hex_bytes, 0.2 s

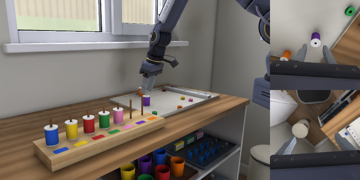R 602 -2 954, 0 100 0, -100 0 -8, 110. L 50 212 908, -21 97 14, -56 0 -83, 44. Base. Camera 289, 0 23 97, 100 0 0

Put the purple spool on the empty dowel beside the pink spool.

8008008008008008000007F18078117F080D7F699D800800800
